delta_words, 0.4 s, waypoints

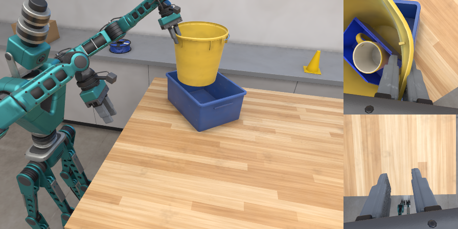R -204 519 719, 38 93 -4, -9 0 -100, 33. L 37 426 1211, 41 90 -16, -85 31 -43, 13. Camera 871, 1 58 82, 100 -1 0

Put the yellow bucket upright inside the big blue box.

R left 1 near 1 L right 17 down 10 away 44 tipaway 1 ccw 3 tipright 2 close 13
